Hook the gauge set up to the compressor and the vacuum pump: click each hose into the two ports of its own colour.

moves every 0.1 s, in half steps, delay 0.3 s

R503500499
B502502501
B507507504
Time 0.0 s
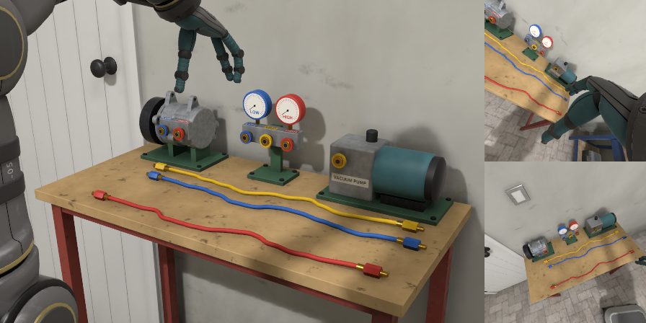C520 R485544456500600500574500567081t513490603i518589604m503590605e441515365

B514515507
B522523511
B528529515
B534535518
B538540520
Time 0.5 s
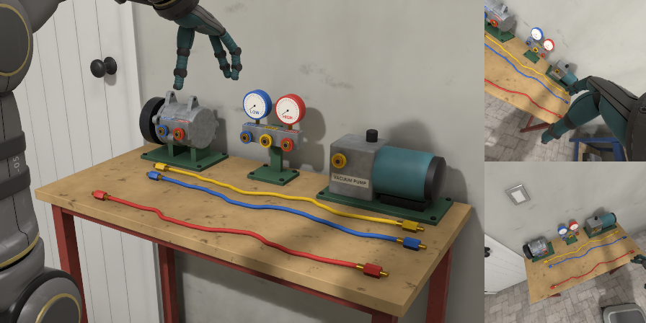C520 R483544465500600500573500569081t513490603i518589604m503590605e441515373

R501500503 B542545522
B545548524
B547550525
B547550525
B547550524
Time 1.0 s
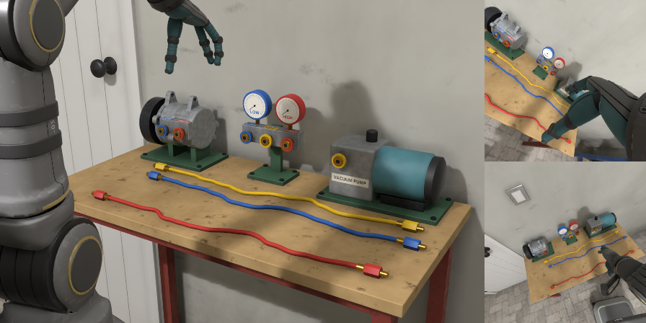C520 R476544495500600500568500573081t513490603i518589604m503590605e440515397

B545548523
B543545522
B539541521
B534536518
B529530515
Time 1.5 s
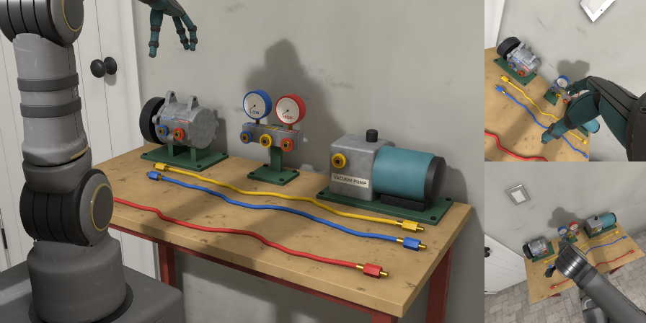C520 R462544535500600500561500579081t513490603i518589604m503590605e436515434

B523523512
B516516509
B508509504
hold
hold
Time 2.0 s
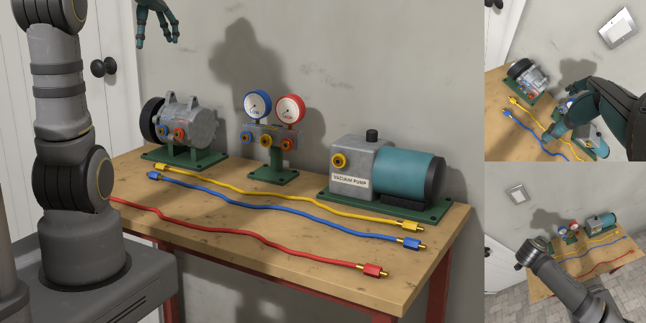C520 R452544560500600500556500583081t513490603i518589604m503590605e431515459

hold
hold
hold
hold
R513504499497500501500t500502501i500498501m500497500
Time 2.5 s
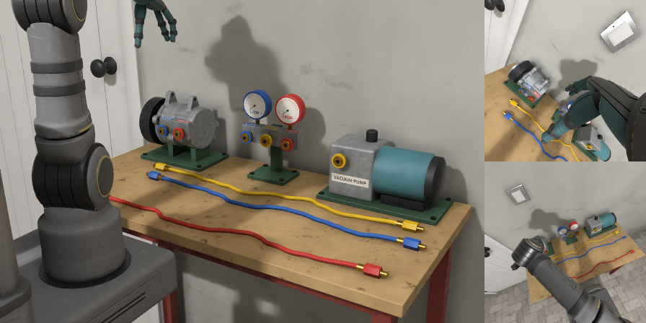C520 R451544561500600500556500583081t513490603i518589604m503590605e431515462

R530512498496498500500t500508501i500492501m500492500
R558524494489498498500t500511501i500489501m500488500
R583536489485496498500t500512500i500488500m500488500
R607548481482494498500t500512500i500489500m500488500
R623556474481494497500t500512500i500489500m500488500
R629562469481494497500t500513500i500488500m500488500
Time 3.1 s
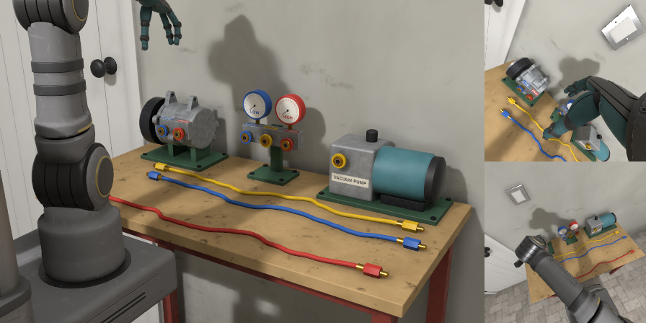C520 R458547560501600496555503583069t513498605i518580606m503580605e431515464

R629564461483494496500t500508500i500492500
R628566456488494497500t501514498i500493499m500496499
R627566450488494497500t500499500i500498500m500498500
R623566446490494496500t500502500i500497500m500497500
R620564442492494497500t501516496i500487497m500493498
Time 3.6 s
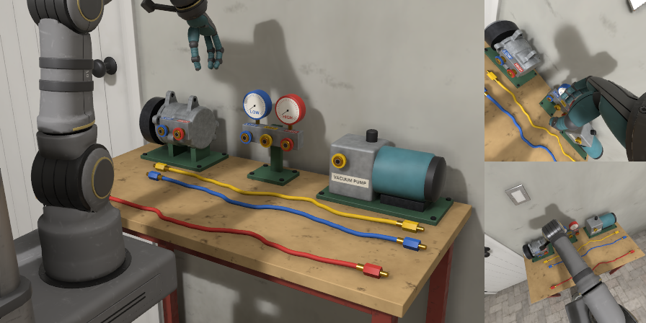C520 R484560554503598482552514585037t513514604i518564605m503564605e436516470

R618564438495494497500t500501500i500498500m500498500
R617566432496492495500t501510498i500493499m500496499
R615566428498492496500t499492502i500506502m500502502
R612564425499492494500i500504501m500501501
R608564420500492496500
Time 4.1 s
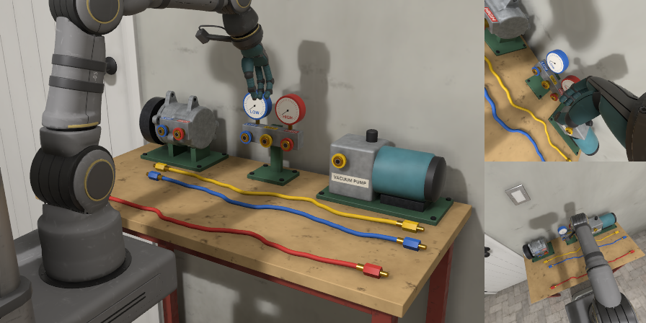C520 R511574541506597476548518586020t513524603i518556604m504559604e443518475

R605564418503490495500
R601564413506488494500
R599564409507488493500
R593566403510486492500
R588568400511484490500
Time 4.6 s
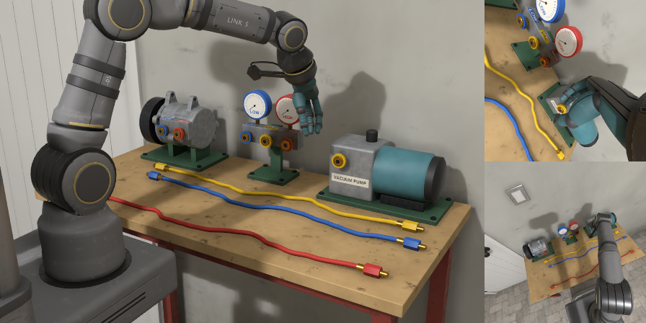C520 R533587526510597476543517589029t512519605i518560606m503560605e452521478

R583566396514482490500
R576566396516482489500
R567562398519482489500
R559558405519482489500
R546550418518484490500
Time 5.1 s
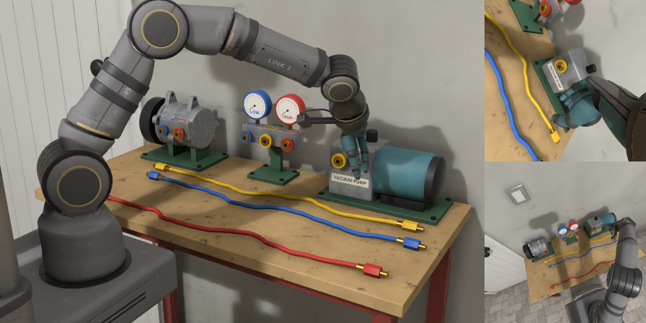C520 R554602505517597485534508594030t512518605i518560606m503560605e468528473

R536542433515486491500
R523530453512490493500
R515518469508492495500
R507508485
hold
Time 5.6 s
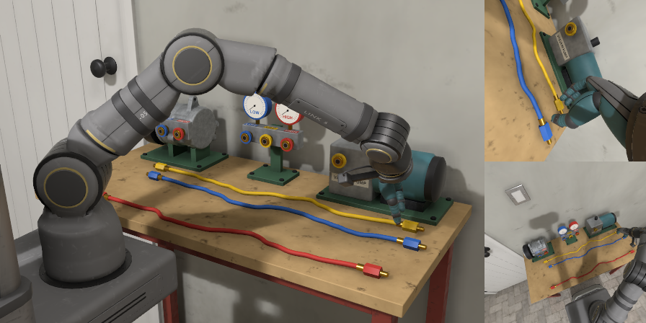C520 R568615484526597503521492597030t512518605i518560606m503560605e482540459

hold
hold
R500504500500502500500
R501510498500504500500
R501520498500506500500
R502528497500506500500
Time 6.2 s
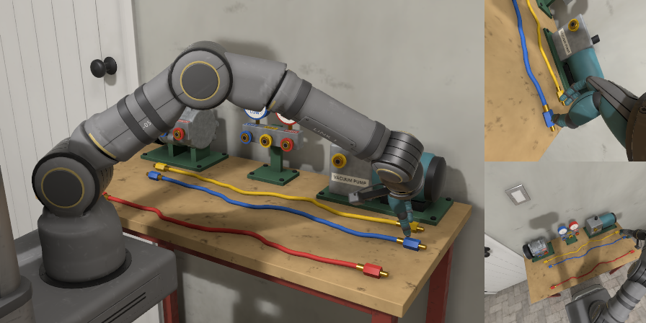C520 R569617482527596506518489598030t512518605i518560606m503560605e484542457

R501532498500506500500
R501530498
R500524500
R500516500
hold
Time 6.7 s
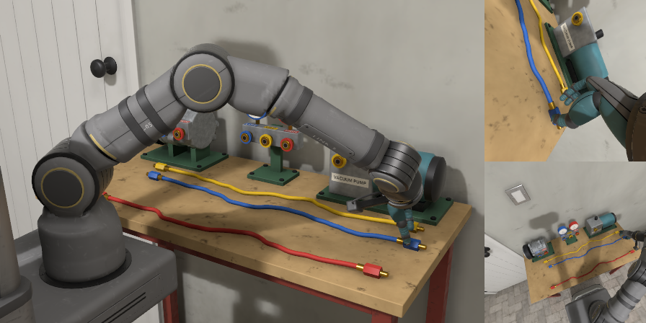C520 R569622481527596505522489597030t512518605i518560606m503560605e485544457

hold
R502504501
hold
Rt501499500
Rt501503500i500496500m500497500
Rt501505500i500494500m500495500
Rt500505500i500494500m500495500
Rt500505500i500494500m500494500
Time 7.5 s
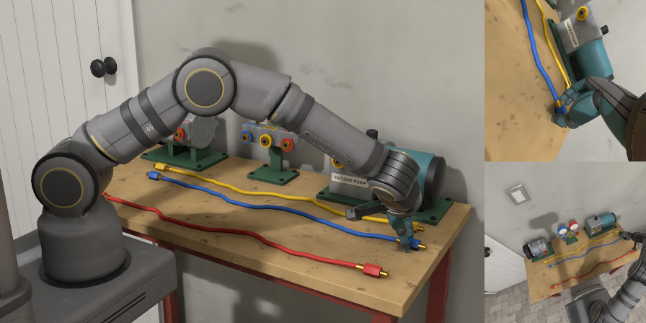C520 R569624481527596505523489597029t512519604i518560606m503560605e485544457

Rt501505500i500494500m500494500
Rt501505500i500494500m500494500
Rt501500500i500499500m500494500
Ri500500499m500496500
Rt502518494i499487495m500495497
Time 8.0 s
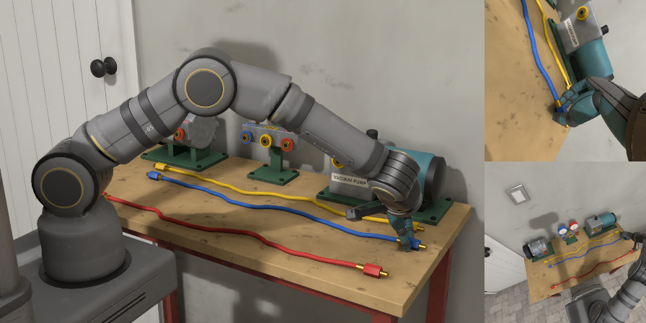C520 R569625481527596505523489597019t512522605i518553606m504553606e485544457

Rt505534485i499476489m500491494
Rt507544475i498470484m501486492
Rt507541476i499473485
Rt507540477
Rm499486492
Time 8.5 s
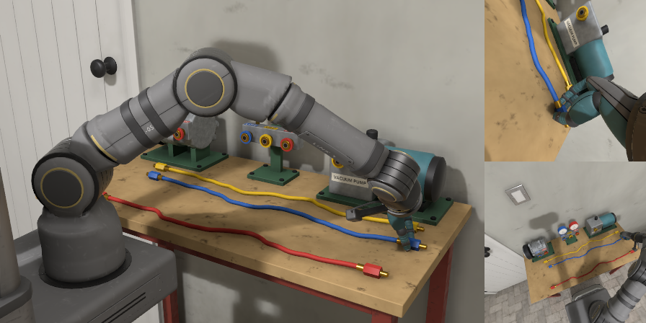C520 R570625481527596505523489597011t512525604i517549605m503549605e485545457

Rm499485492
Rt506537480i498475487m500486493
Rt505531486i499479490m501489495
Rt506534482i498477488m498487493
Rt507538479i498475486m499485492
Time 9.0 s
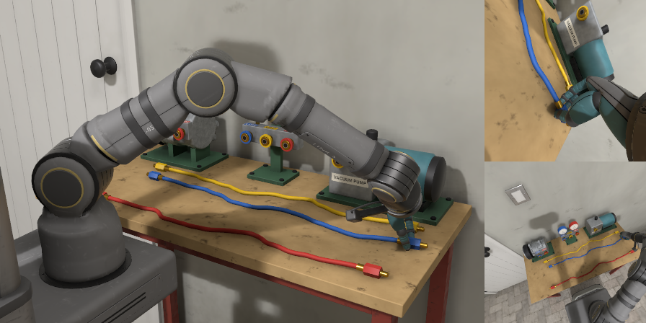C520 R570625481527596505523489597010t512526604i518548605m503549605e485545457

Rt506537479m500486492
Rt505531485i498479490m499488494
Rt506534482i498477488m498487493
Rt505529487i498481491m500489495
R500498500500502500500t505526489i498483492m501491495
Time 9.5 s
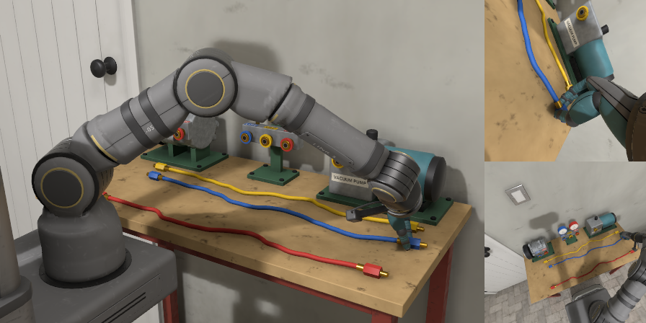C520 R570625481527596505523489597011t512526604i518548605m506550605e485545457

R497494498t505527488i498482491m500490495
R490490489500508500500t504526489i497483492
R484486480500514500500t504524491i495485493m500491496
R472486466500522500500t504526489i496483492m501490495
R465488454500528500500t505529487i498481491
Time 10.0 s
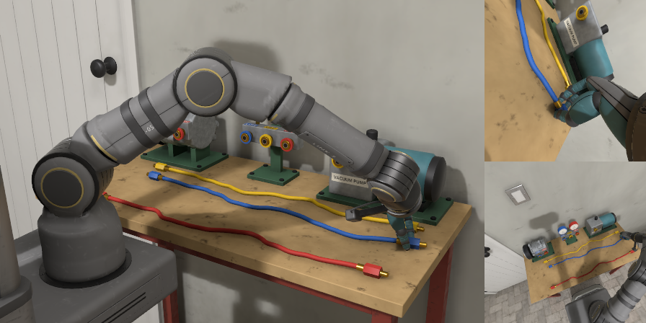C520 R569625481527596505523489597011t512526604i521548605m503550605e485544457

R459494445500530500500t504526489i500483492m501492496e459456493
R460502444499530502500t504528488i497481491m501490495
R465508451499524502500t504529487
R471510460499518502500
R480510475
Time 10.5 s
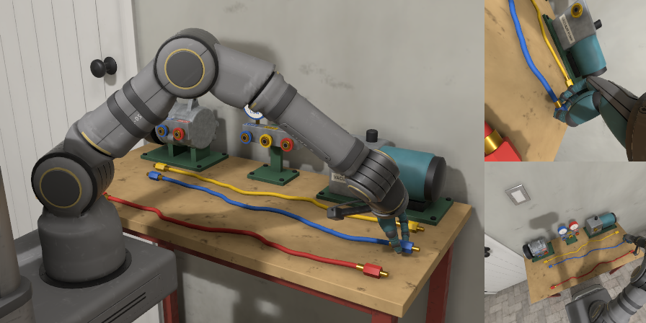C520 R563622471528596500541488590011t512525604i522548605m504550605e477535455

R490510486500504500500t504526489i498482492m500491496
Rt503520493i499486494m499493497
hold
R500500500t504521493
hold
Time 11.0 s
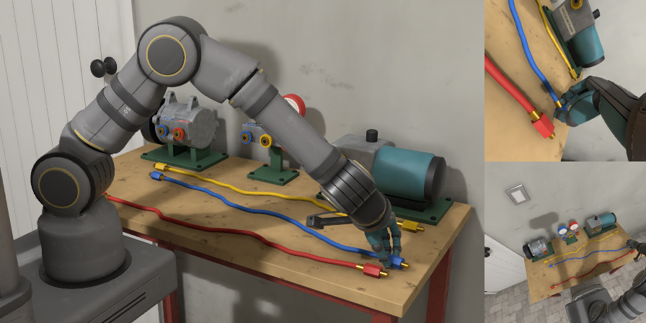C520 R558624464527596497550489586011t512526604i519548605m504550605e474532453

hold
hold
Rt502511497i499493498m501496499
Rt499500500i500499500m500499500
Rt500499500i500501500m500501500
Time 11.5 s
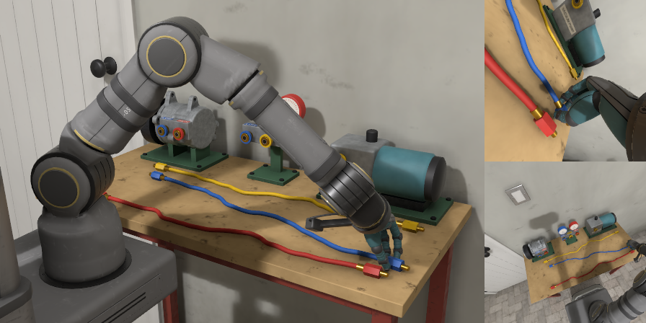C520 R558625464527596497550489586011t512525604i518549605m503550605e474533453

Rt500498500i500501500m500502500
Rt500498499i500502499m500502499
Rt500497500i500502500m500503500
Rt501492500i500511499m500508500
Rt501492500
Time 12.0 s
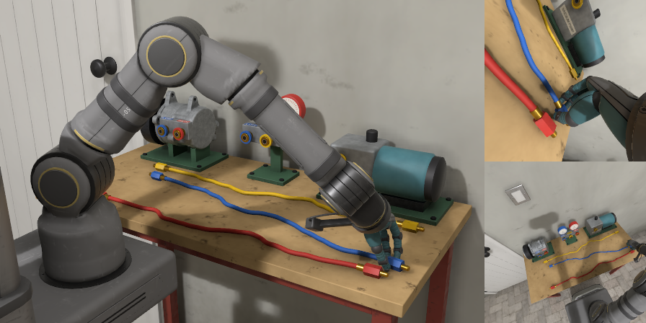C520 R558625464527596497550489586016t512523604i519551606m503552605e474533453

Rt501492500i499507499m501506500
Rt501494500i499502500
R500500500
R500498500t502497501
R501488503
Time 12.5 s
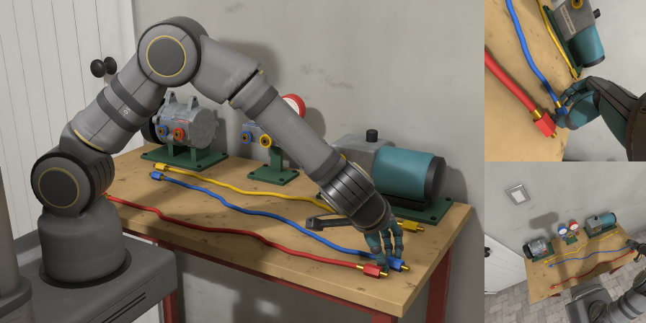C520 R558625464527596497550489586031t512517604i518561605m503559605e474533453

R505476508500498500500
R512460522500494500500t500502500
R521448542500488500500t499505500
R532448568500480500500
R542454591500474500500
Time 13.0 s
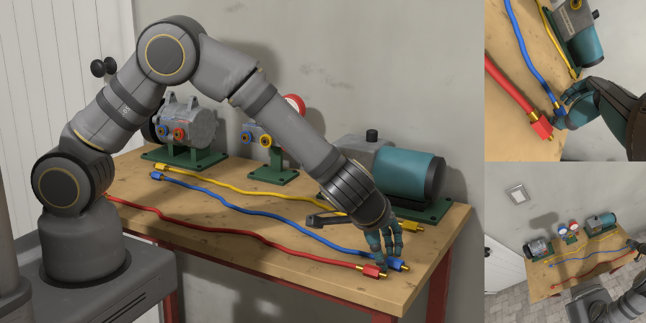C520 R558623464527596497550489586035t514513605i518561605m504560605e474532453

R547472604500470500500
R549492609500470500500
R542510601500474500500
R535520586500480500500
R525522566501484498500
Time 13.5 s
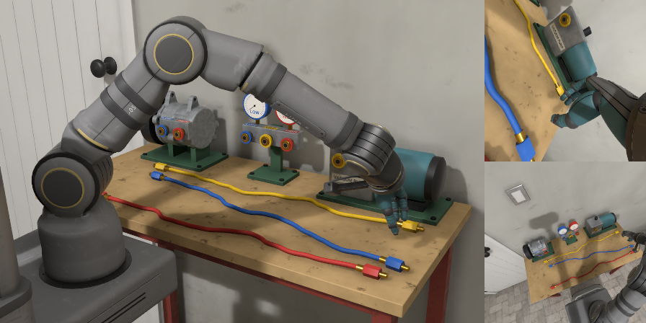C520 R565613479527596501536489592030t513518605i518561605m504560605e476534459

R517516544
R510510525501494498500
hold
hold
hold
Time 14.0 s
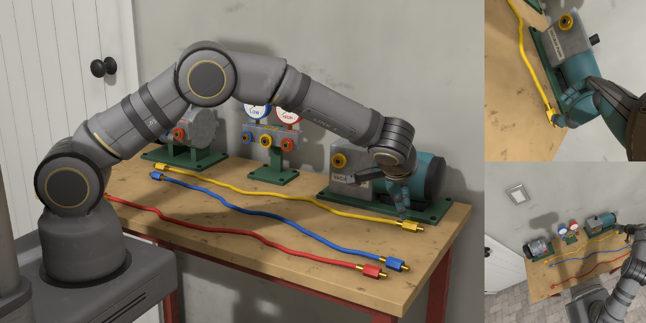C520 R572616497526596505522489597030t513518605i518561605m504560605e485543464

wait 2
R503504499
R505510496498498499500
R508518495498494499500
R508526495500494500500
R507532497500494500500
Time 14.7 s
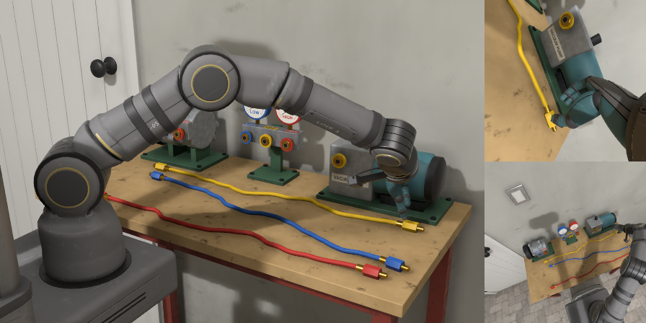C520 R573617499527596506521489597030t513518605i518561605m504560605e485545465

R504532498
R503524499
R500516500
hold
hold
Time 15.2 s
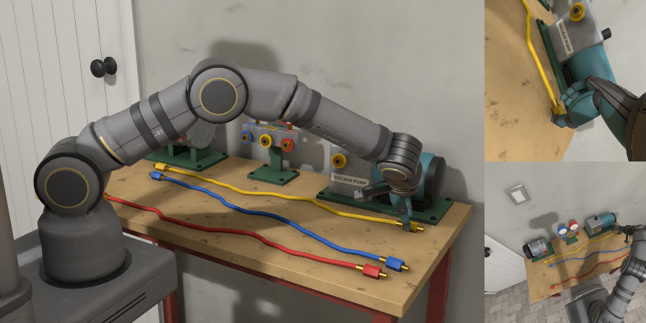C520 R574624498527596506517489598030t513518605i518561605m504560605e488550464

hold
Rt501502500i500498500m500498500
Rt500505500i500496500m500496500
Ri500496500m500496500
Rt500505500i500496500m500496500
Rt501505500i500496500m500496500
Rt501505500i500496500m500496500
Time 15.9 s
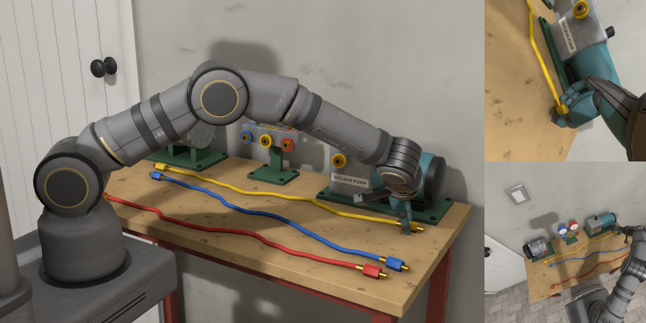C520 R574624497527596506517489598027t512519605i518559605m504559605e489550464

R502502501t501505500i500496500m500496500
Rt501500500i500501500m500496500
Ri500501500m500498500
Rt502518494i500489496m500496498
Rt504534484i499478491m500491495
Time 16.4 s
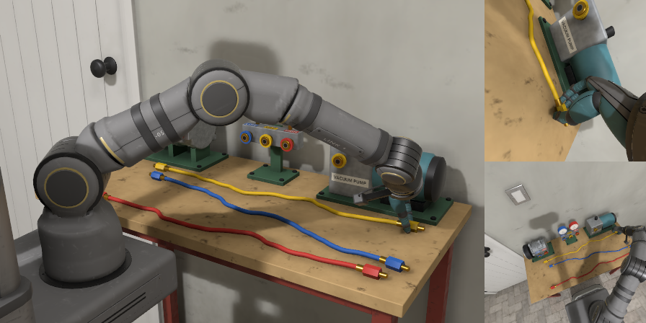C520 R574624498527596506517489598017t512524605i518555606m504552605e489550464

Rt506543474i499472486m501486492
Rt505537479i499475488m501487493
Rt504529486i500479491m500489495
Rt503527487i499481492
Rm500489495
hold
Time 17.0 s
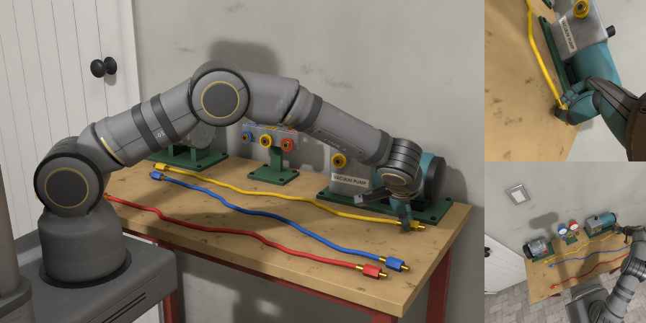C520 R574625498527596506517489598011t512529604i517553605m505552605e489550464

hold
hold
hold
R497494501t502525489i504482493m501491496
R496486502497496501500t501523490i504483494
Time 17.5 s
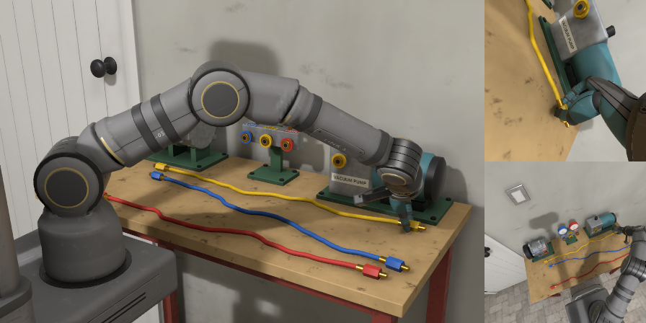C520 R574625498527596506517489598011t512528604i513553604m503552605e489550464

R489472502493488500500t501522491i502484494m501492496
R481460504486478500500t501521492i499486495
R467452507477466502500t502520492m500491496
R456448512470454502500t503522491
R451444514466446502500t504524490i499485494m500490496
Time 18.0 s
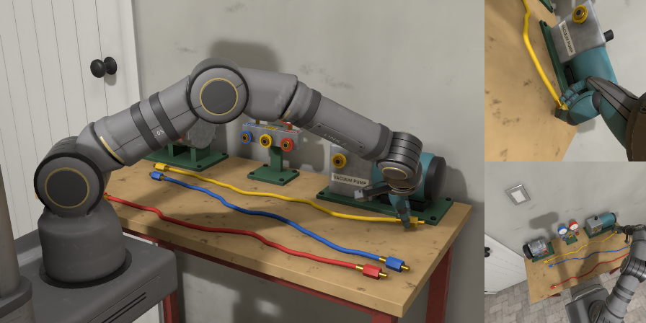C520 R573621498527596504511493599012t511528604i518552605m504553605e488548465

R446446513463442502500t504527488i499483493m500489495
R444450517463440502500t504528487i499482492
R444456521463438502500
R444464528468436501500t504527488i497483493
R446474537472434499500
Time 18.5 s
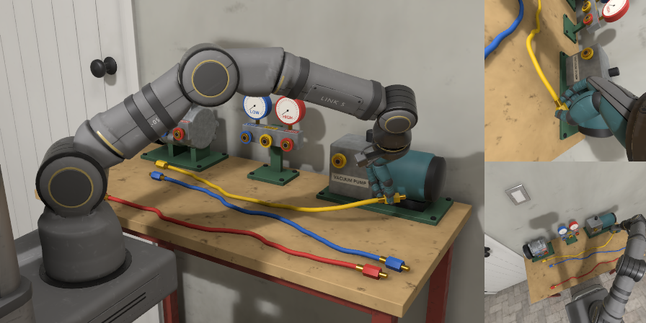C520 R562610500527596490472517594011t511528604i520552605m503553605e484544471

R449484543478432498500
R448492548481432497500
R449494550482432498500
R449494550482432498500t504520492i498486495m501491496
R453496548484436499500t504518493i498488495
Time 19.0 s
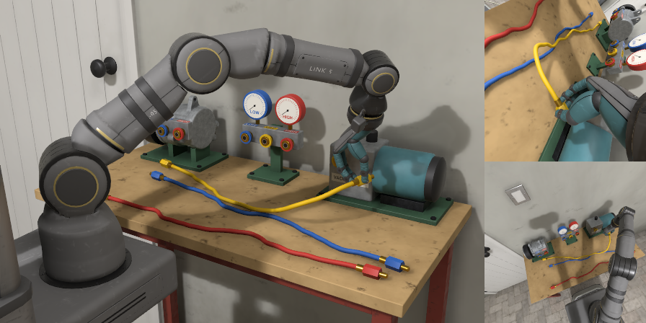C520 R551604507534593486435534567011t511528604i519552605m503552605e481541476

R459496542487444499500i499487495
R471496531491460499500
R480498520494472498500
hold
R495500504497494501500
